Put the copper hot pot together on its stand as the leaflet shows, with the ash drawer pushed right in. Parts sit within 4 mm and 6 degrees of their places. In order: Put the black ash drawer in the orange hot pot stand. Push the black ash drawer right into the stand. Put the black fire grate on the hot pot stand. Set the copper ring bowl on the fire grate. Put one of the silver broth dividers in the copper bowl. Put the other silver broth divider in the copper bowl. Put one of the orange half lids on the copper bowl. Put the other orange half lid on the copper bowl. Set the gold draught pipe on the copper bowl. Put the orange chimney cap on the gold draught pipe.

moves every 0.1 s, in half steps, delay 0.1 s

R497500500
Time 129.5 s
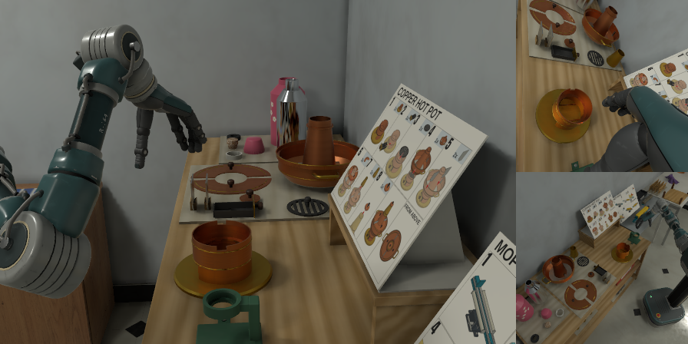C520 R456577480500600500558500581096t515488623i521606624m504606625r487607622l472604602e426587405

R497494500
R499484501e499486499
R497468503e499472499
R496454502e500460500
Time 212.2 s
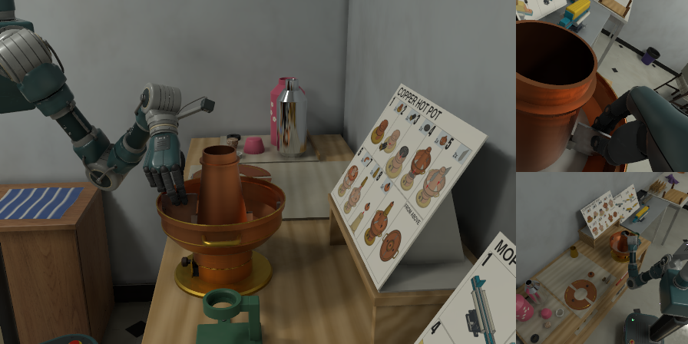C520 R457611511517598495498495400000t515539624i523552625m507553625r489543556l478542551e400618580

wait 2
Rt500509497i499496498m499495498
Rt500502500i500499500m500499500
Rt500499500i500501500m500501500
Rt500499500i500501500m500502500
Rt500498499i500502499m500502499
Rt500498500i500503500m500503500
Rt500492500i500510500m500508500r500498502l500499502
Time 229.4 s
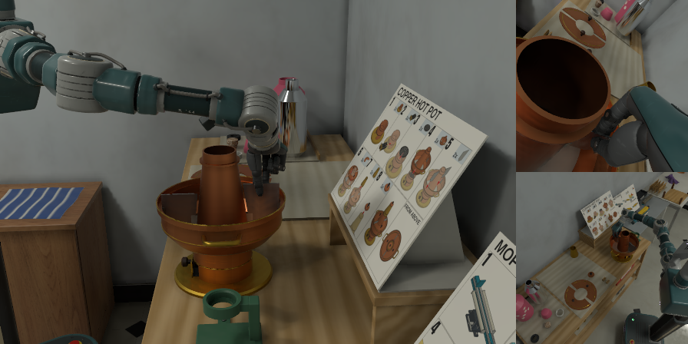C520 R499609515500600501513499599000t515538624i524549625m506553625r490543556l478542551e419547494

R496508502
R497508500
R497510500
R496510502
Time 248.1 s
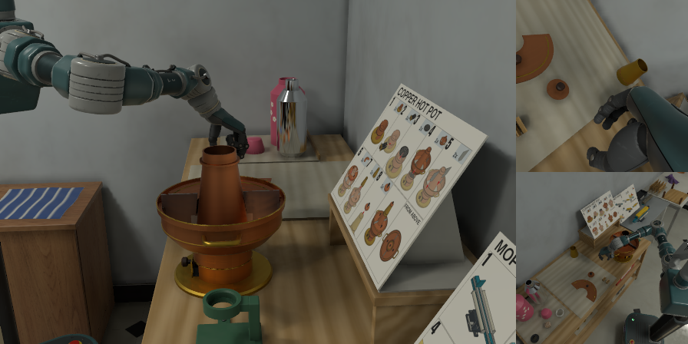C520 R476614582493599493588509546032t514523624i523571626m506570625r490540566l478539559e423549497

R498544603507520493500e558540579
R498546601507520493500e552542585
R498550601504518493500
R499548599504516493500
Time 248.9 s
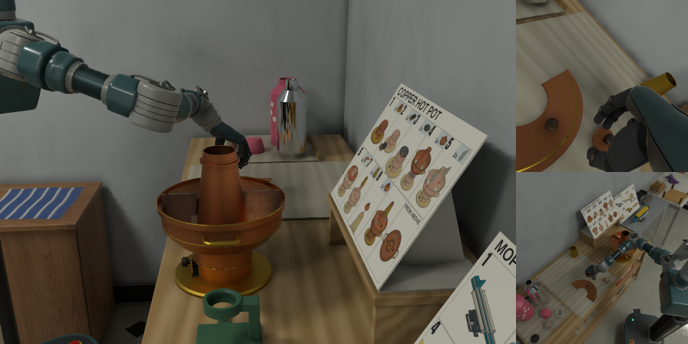C520 R477633624499600500596501527032t514523624i523571626m506570625r490540566l478539559e442567534

R497512530
hold
hold
hold
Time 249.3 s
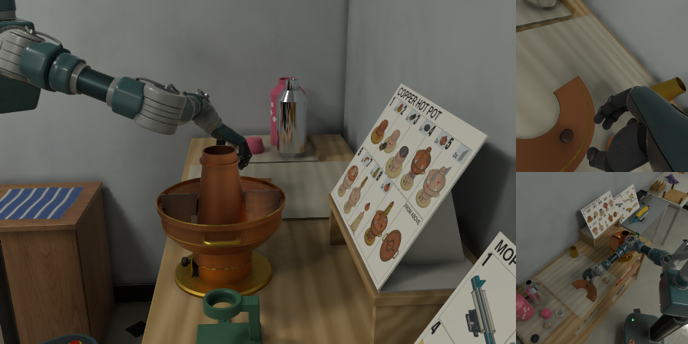C520 R477636629499600500596501527032t514523624i523571626m506570625r490540566l478539559e443571541

hold
R494516513t501499501i500501500m500502500e502504515
R490534526500500497500e501514528
R487546535m500501500
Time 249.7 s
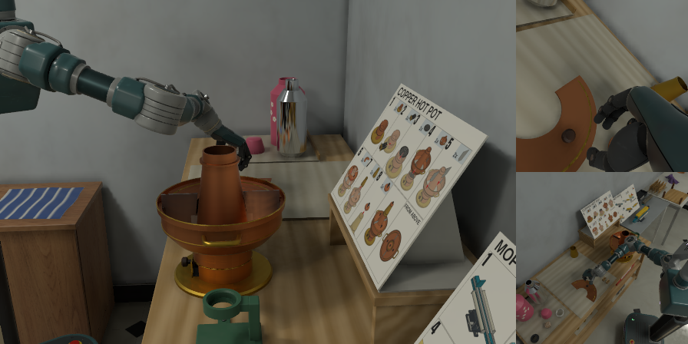C520 R476638631499600500596501527034t515523624i523571626m506571625r490540566l478539559e443571542

R487550532
R490546520
R493538510
R496532504
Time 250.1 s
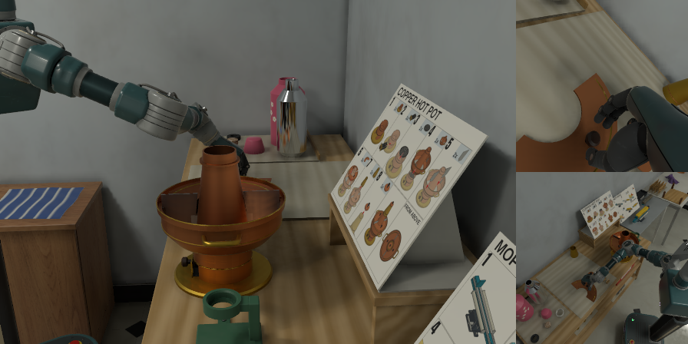C520 R475648636500600500596500527035t515522625i523572626m506572625r490540566l478539559e442576549

R497528503
R497518500
hold
hold
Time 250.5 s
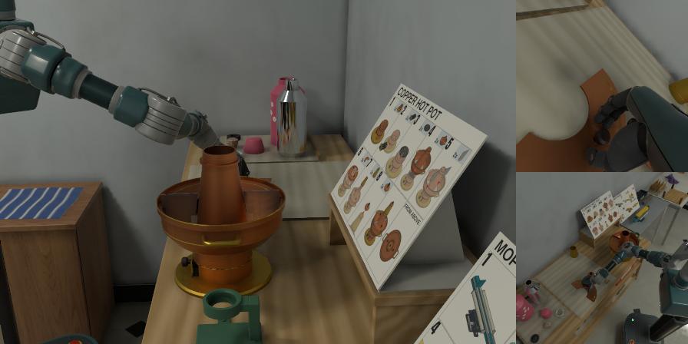C520 R475652637500600500596500527034t515522625i523572626m506572625r490540566l478539559e441579550

R497500500t500504500i500495500m500497500
Rt500506500i500493500m500495500
R497498500t500506500i500493500m500495500
R500498500t500507500i500493500m500495500
Rt500506500i500493500m500495500
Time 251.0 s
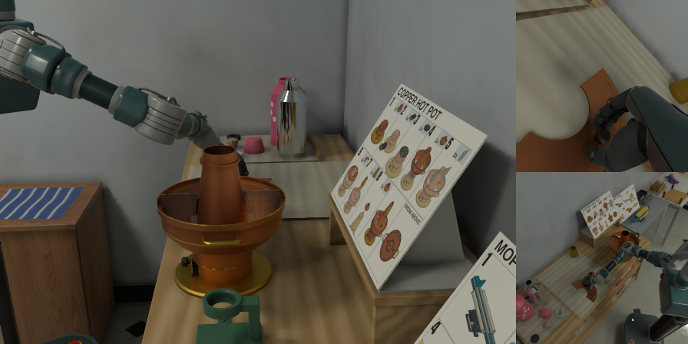C520 R474652637500600500596500527025t515526625i523565626m506567625r490540566l478539559e441579550

Rt500506499i500493499m500495500
Rt500507499m500495500
Rt500501500m500495500
Rt500502499m500499499
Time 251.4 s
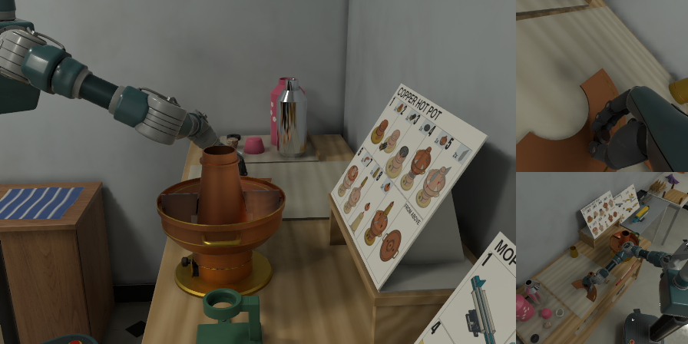C520 R475652637500600500596500527013t515531625i524558625m506562626r490540566l478539559e441579550

Rt501508498i499496499m500497498r500500499l501500499
Rt502515495i499493498m500494497r500500497l501500497
R497498500t502518494i499492497m500492496
Rr500500497l501500497
Ri498493497m499491496r500500497
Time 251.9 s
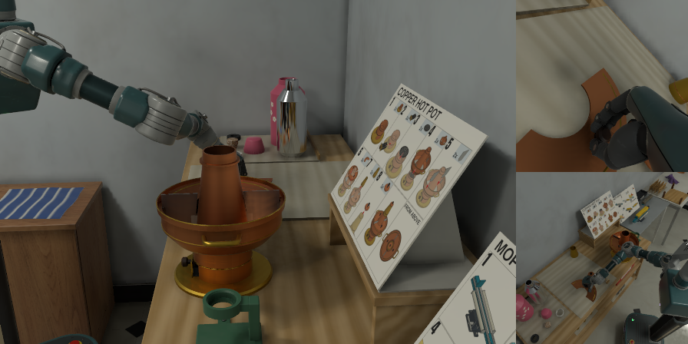C520 R475652637500600500596500527008t515535624i524555625m507561625r490540563l479539556e441579550

Rl500500498
Rr500500497l500500498
hold
R497496500m500491496r500501497l500501498
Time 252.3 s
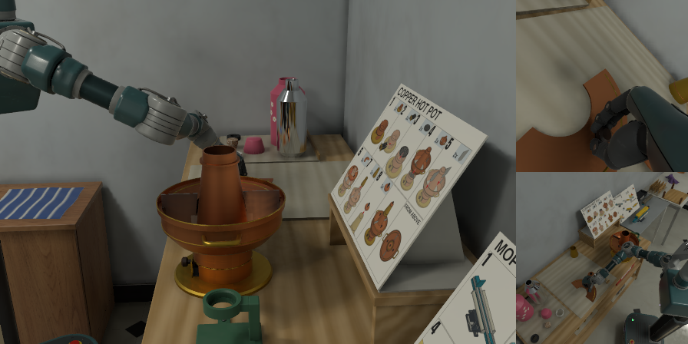C520 R475652637500600500596500527008t515535624i523555625m506561625r491540560l479540554e441579550

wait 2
Rr499501499l500501499
hold
R499484499
R498460496r500501499l500501499e508478491
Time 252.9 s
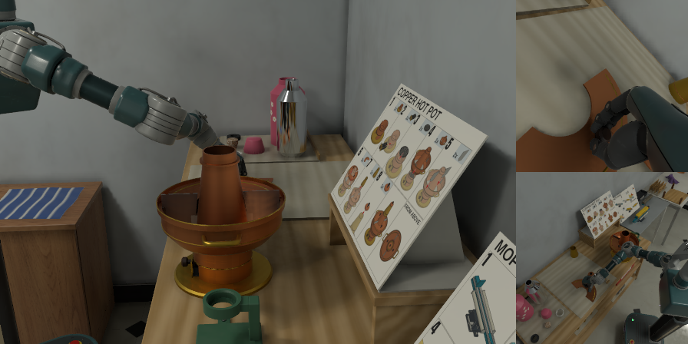C520 R475652637500600500596500527008t515535624i523555625m506561625r490541557l478541552e441579550

R499432483e511464473
R498414460e509456451
R499408439e504452430
R501410428500498500500e496452421
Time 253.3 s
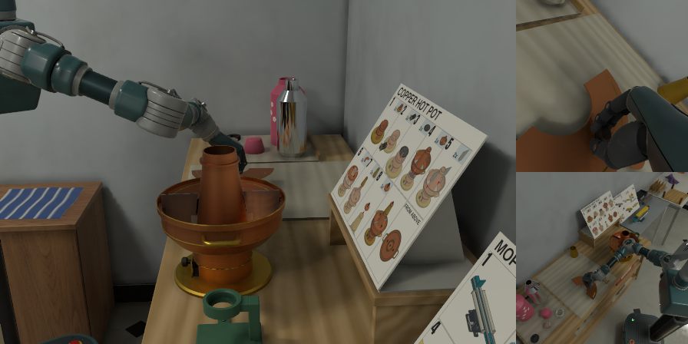C520 R475641633500600500596500527008t515535624i523555625m506560625r490542556l478542551e443573544

R500418419e489452417
R502422415e482450413
R501424412e475450412
R500426411e466452410
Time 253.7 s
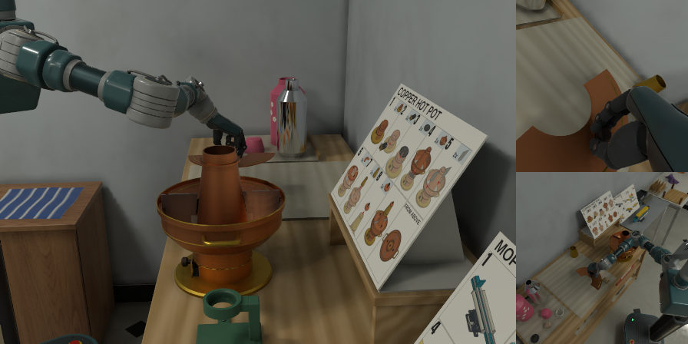C520 R476623616501600500596499528008t515535624i523555625m506560625r490542556l478542551e441563527

R501428409t500515495r500501500e459456414
R500432408501500501500e451454415
R501432406
R500434405
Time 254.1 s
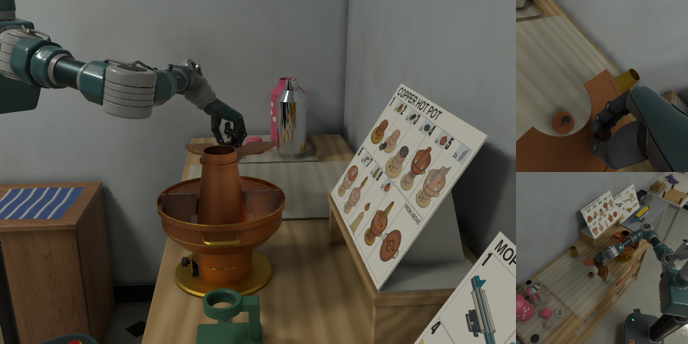C520 R476609598500600501596499528008t515535624i523555625m506560625r490543556l478542551e433553509

R500436405
R498438404
R500438402503500500500
R500440402
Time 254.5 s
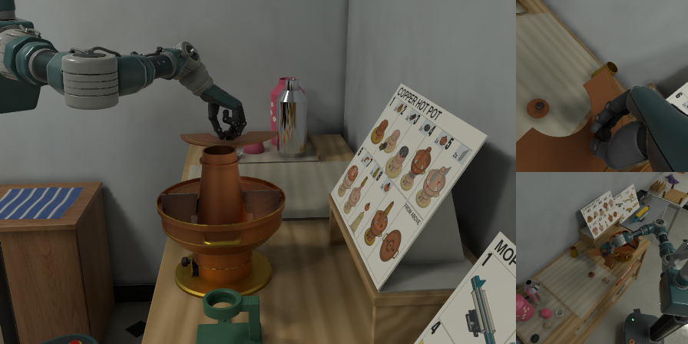C520 R477596577500600501596499527008t515535624i523555625m506560625r490543556l478542551e419545494

R500440402
R500442402501498501500e423484457
R499442400
R499444400
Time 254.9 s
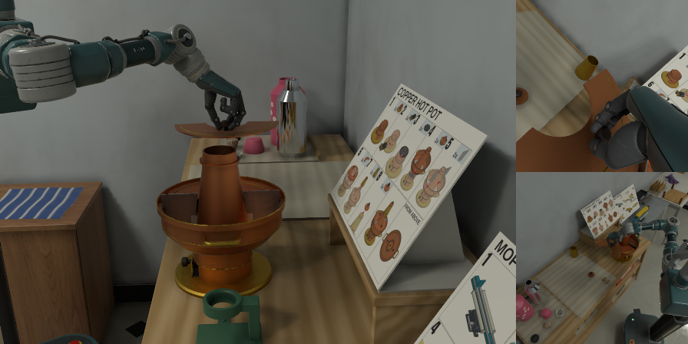C520 R477584557500600502596499528008t515535624i523555625m506560625r490543556l478542551e403540483

R499446400
R498448398501500499500
R498448398503500500500e445502483
R498450398e457504488
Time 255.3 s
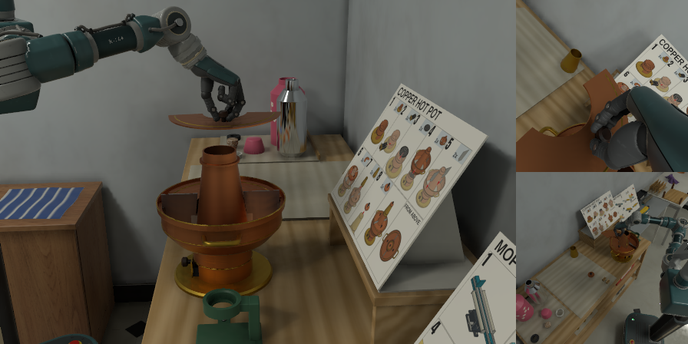C520 R478573536500600503596499528008t515535624i523555625m506560625r490543556l478542551e389537478

R499454397e467504492
R501460395500500500500e476506494
R499472397
R499488400501498501500
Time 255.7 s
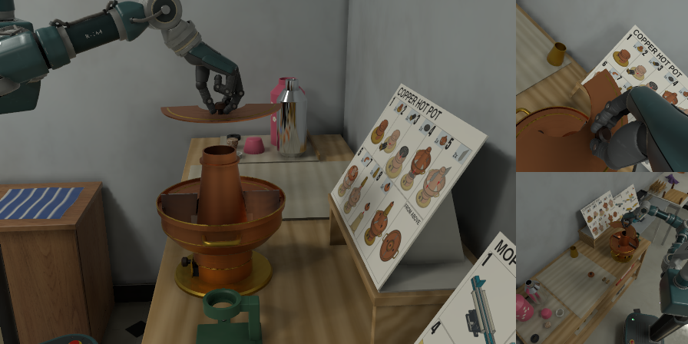C520 R479564514500600504596499528008t515535624i523555625m506560625r490543556l478542551e381538476

R500514414
R503546438500500500500
R502576462
R501598482
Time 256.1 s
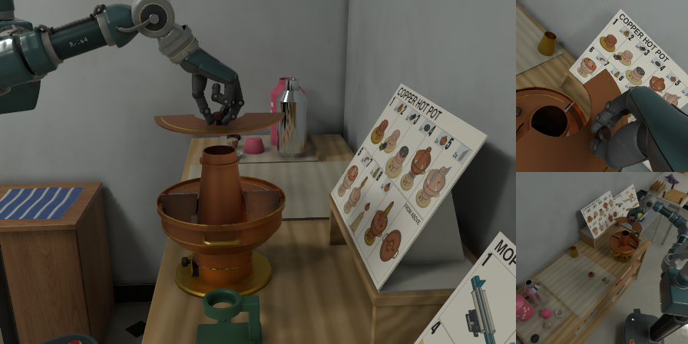C520 R479567495499600505596499529008t515535624i523555625m506560625r490543556l478542551e378539475

R500608494
R500610500
R500596500e501520499
R499574501
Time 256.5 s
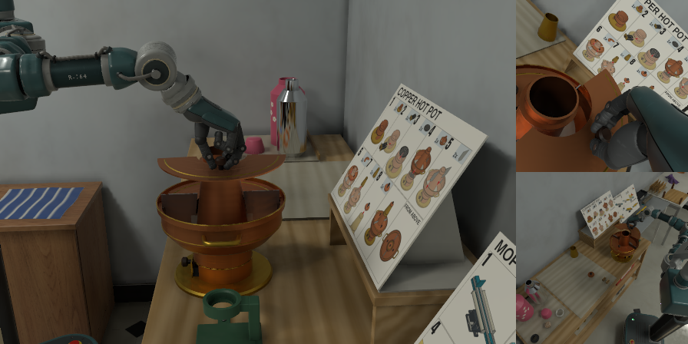C520 R479589493499600505596499529008t515535624i523555625m506560625r490543556l478542551e375541475

R499544504
R497518503
hold
hold
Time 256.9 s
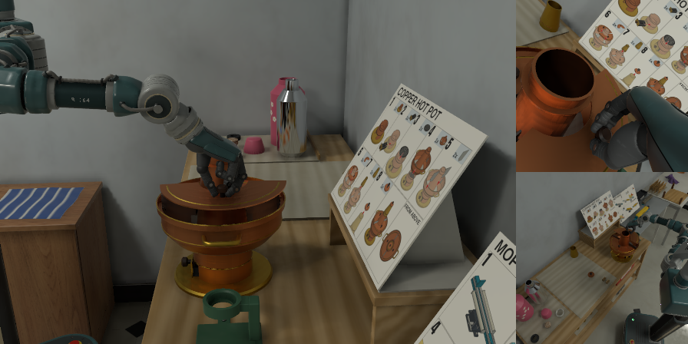C520 R479600492500600505596499529008t515535624i523555625m506560625r490543556l478542551e375543475

hold
R499500504499500499500
R496506507499498499500
R493508507497498497500
R495508506497498497500
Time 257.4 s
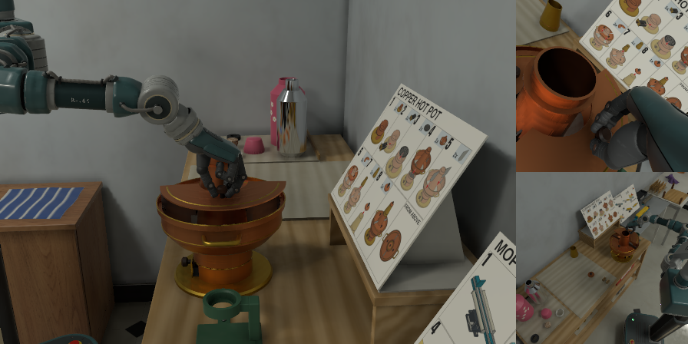C520 R479601493500600504596499529008t515535624i523555625m506560625r490543556l478542551e375543475

R495508506
R495508506499498499500
R496508504
R496508504499498499500
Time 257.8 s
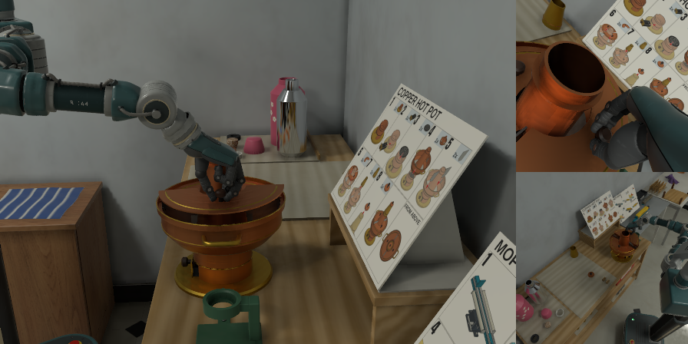C520 R479603494501600503595498530008t515535624i523555625m506560625r490543556l478542551e374543475

R497510506
R499510507
R499508507
R499508507
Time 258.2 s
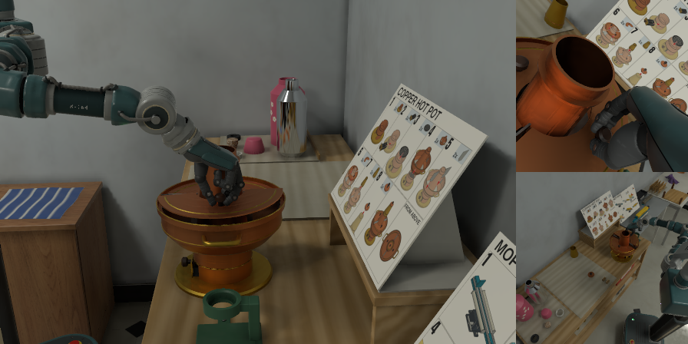C520 R478606494502600502595498531008t515535624i523555625m506560625r490543556l478542551e374544475

R498508509
R497508506
R497508503
R499508501
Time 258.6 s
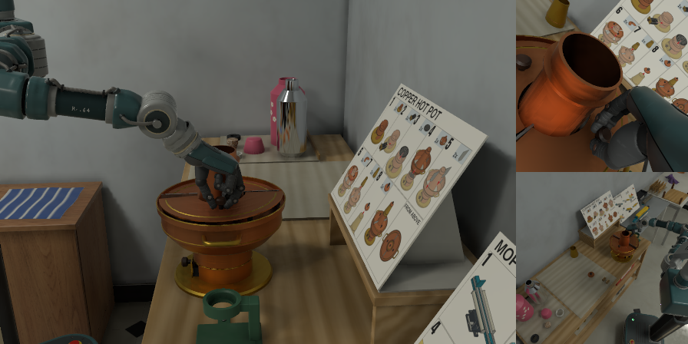C520 R478608495502600502595498531008t515535624i523555625m506560625r490543556l478542551e375544475

R499508501
R499508501
R497510500
R497510500t500514495i499494498m499490496
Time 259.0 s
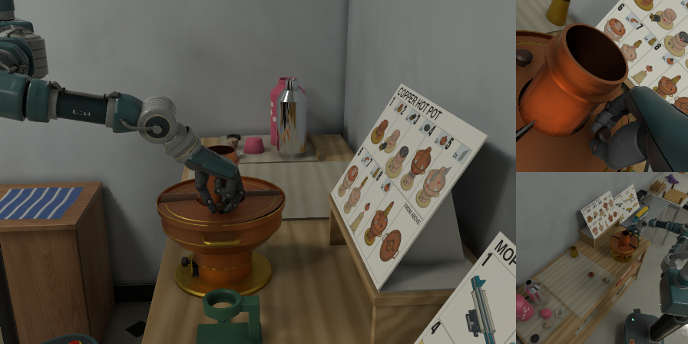C520 R478610495502600502595498531008t515535624i523555625m506560625r490543556l478542551e375544475

R496506502
R499498501
hold
hold
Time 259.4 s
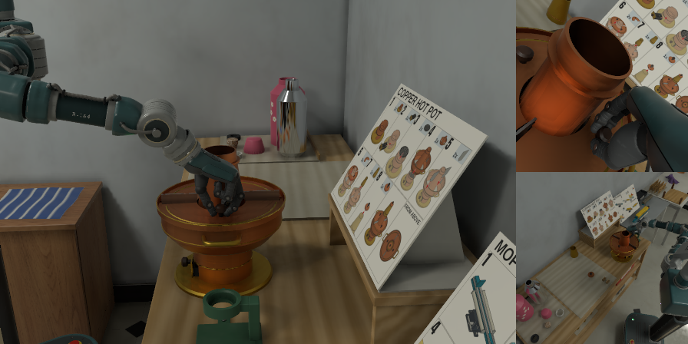C520 R478612495502600502595498531007t514535623i524555625m505561625r490543556l478542551e375544475

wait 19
Rt500513496m500489495
R496496504
R495496506
R493498507
hold
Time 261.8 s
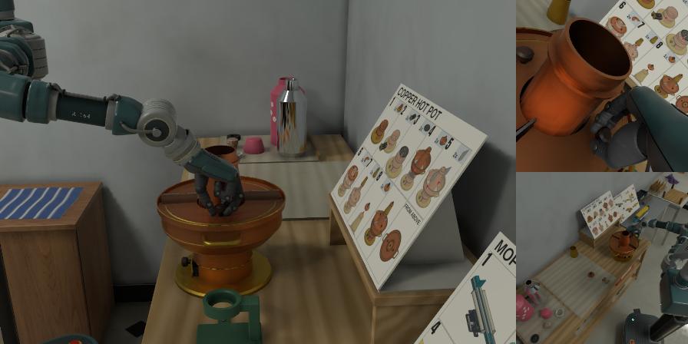C520 R478611495502600502595498531007t514535624i524555625m506561625r490543556l478542551e375544475

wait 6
R499500504t500508498i499497499m500493497
Rt500501500i500499500m500499500
Rt500499500i500501500m500501500
Rt500498500i500501500m500502500
R499502501t500498500i500502500m500502500
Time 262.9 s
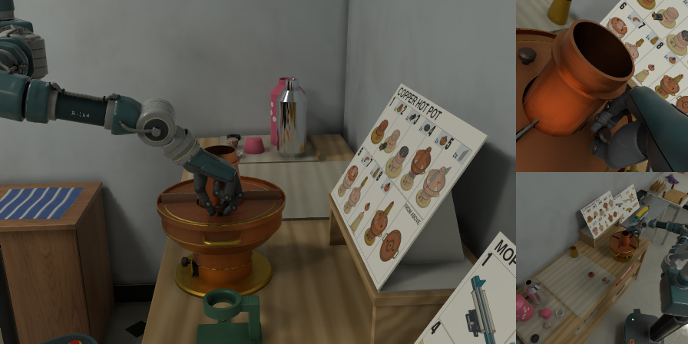C520 R477611496502600502595498531010t514534624i524556625m505562625r490543556l478542551e375544475

Rt500497500i500503500m500503500
Rt500491501i501511500m500508500r500499502l500499502
Rt501487501i500513500m501511500r500497504l500499503
Rt501486501m501508500r500498506l500499504
Rt501487500m501501500r500499503l501498505
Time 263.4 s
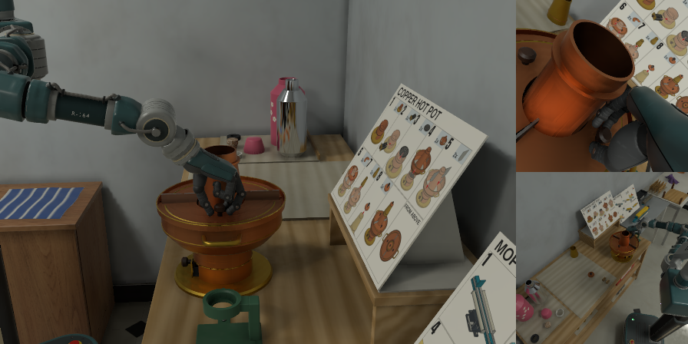C520 R478611496502600502595497531024t514529624i524566625m506570625r490541558l478541553e375544475

Rt501490500r500500502l501498504
Rr500500502l500500502
R497492503m500499500l500500502
R497472503t500497501r500500502
